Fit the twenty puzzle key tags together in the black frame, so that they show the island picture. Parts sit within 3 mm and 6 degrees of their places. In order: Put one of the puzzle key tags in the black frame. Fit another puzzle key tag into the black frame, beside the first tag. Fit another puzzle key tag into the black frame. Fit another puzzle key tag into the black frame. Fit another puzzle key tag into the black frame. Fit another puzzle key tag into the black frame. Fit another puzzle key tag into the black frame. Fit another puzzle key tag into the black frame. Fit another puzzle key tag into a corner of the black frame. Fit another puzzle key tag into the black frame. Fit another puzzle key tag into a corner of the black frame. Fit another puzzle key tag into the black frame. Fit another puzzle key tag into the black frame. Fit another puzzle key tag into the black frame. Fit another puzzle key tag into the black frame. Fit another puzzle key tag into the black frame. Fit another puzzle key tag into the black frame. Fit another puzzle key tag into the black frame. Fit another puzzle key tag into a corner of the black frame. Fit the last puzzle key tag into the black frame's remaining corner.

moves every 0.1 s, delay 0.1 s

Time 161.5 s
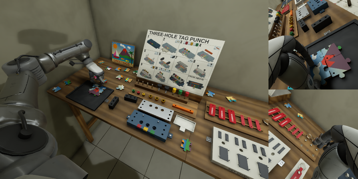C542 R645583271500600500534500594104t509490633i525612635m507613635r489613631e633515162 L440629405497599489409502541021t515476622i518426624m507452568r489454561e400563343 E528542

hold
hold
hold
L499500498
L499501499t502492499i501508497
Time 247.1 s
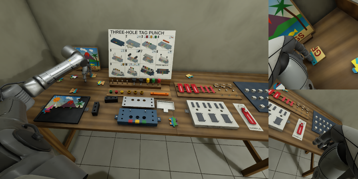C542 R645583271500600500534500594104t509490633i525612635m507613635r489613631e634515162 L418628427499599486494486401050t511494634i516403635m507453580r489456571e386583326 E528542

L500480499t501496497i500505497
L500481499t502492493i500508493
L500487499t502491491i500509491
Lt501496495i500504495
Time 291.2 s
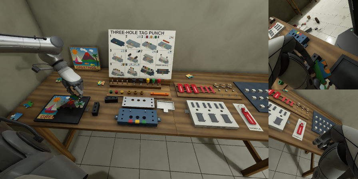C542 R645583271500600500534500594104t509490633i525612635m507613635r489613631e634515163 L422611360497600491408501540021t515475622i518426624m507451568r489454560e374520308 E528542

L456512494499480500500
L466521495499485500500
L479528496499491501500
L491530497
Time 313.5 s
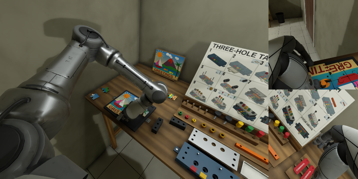C542 R645583271500600500534500594104t509490633i525612635m507613635r489613631e633515162 L487629345457583535563500578021t515476622i517426624m507452570r489454562e456542359 E528542

L499502499
L499502499
L499501500
L499501500
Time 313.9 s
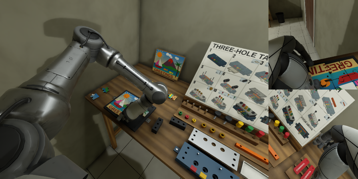C542 R645583271500600500534500594104t509490633i525612635m507613635r489613631e633515162 L487630345457583535563500578021t515476622i517426624m507452570r489454562e456543359 E528542

hold
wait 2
L498500500
L498501500t501496500i501504499
Lt500499500i500501500
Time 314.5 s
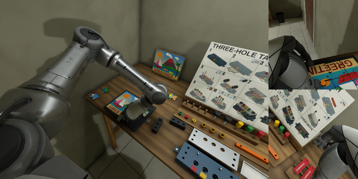C542 R645583271500600500534500594104t509490633i525612635m507613635r489613631e633515162 L487630345457583535563500578021t515476622i517426624m507452570r489454562e456543359 E528542

Lt500501500i500499500
hold
Lt500502500i500499500
Li500498500
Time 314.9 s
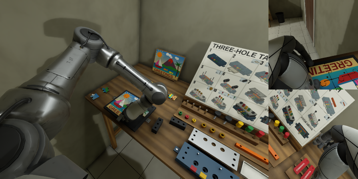C542 R645583271500600500534500594104t509490633i525612635m507613635r489613631e633515162 L487630345457583535563499578021t515476622i517425624m507452570r489454562e456544359 E528542

Lt499504500i499497500
hold
Lt500504500i500499500
hold
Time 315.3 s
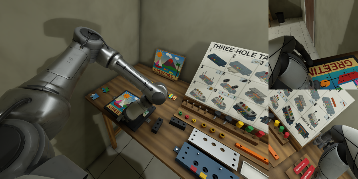C542 R645583271500600500534500594104t509490633i525612635m507613635r489613631e633515162 L487630345457583535563499578025t515478622i517423624m507452570r489454562e456544360 E528542

hold
L499497500
L499492500t499503501i499498500
L499486499t499504502i499494500m500501504r500501504e503485499
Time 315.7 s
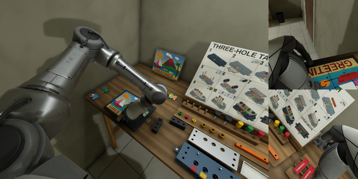C542 R645583271500600500534500594104t509490633i525612635m507613635r489613631e633515162 L487630345457583535563499578028t515481622i517422624m507452570r489454562e456543359 E528542

L499482499t500501501m500501506r500501506e506477498
L499483499t500499500i500497500m500501507r500502507e507478497
L499487499m500500505e502487498
L499492500m500500504r500501503
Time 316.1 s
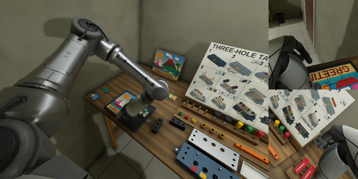C542 R645583271500600500534500594104t509490633i525612635m507613635r489613631e633515162 L487623345457583535563499578031t514482623i516417624m507453577r489456569e457535359 E528542

hold
hold
hold
L499493499
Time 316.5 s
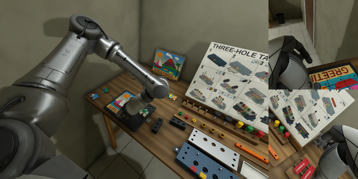C542 R645583271500600500534500594104t509490633i525612635m507613635r489613631e633515162 L487622345457583535563499578031t514482623i516417624m507453580r489457571e457534358 E528542

L498486499
L498484500
L498487500
L499492500
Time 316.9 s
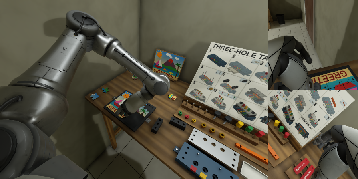C542 R645583271500600500534500594104t509490633i525612635m507613635r489613631e633515162 L487617345457583535563499578031t514482623i516417624m507453580r489457571e456531358 E528542

hold
hold
L499500499
B500499500
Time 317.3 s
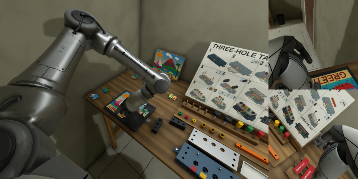C542 R645583271500600500534500594104t509490633i525612635m507613635r489613631e633515162 L487616345457583535563499578031t514482623i516417624m507453580r489457571e455530358 E528542

B498492500
B494478499
B491462499
B488451498
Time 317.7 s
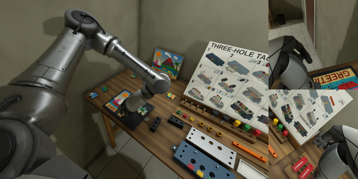C542 R645583270501600500534500594104t509490633i525612635m507613635r489613631e633515162 L487617344458584535563500578031t514482623i517417624m507453580r489457571e456530357 E528542

B487447498
B487448498
B489455498
B492467499
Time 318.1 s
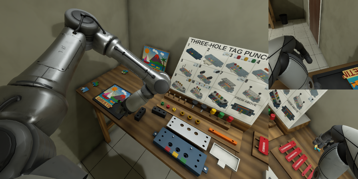C542 R644584271500600500534500594104t509490633i525612635m507613635r489613631e632515163 L487616345457583535563499578031t514482623i517417624m507453580r489457571e455530359 E528542

B496484499
hold
hold
hold
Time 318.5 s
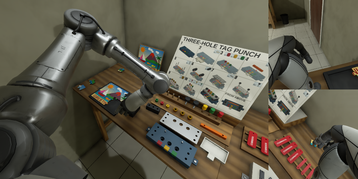C542 R644583272500600500534500594104t509490633i525612635m507613635r489613631e633515163 L486616346457583535563500578031t514482623i517417624m507453580r489457571e454530358 E528542

hold
hold
hold
hold
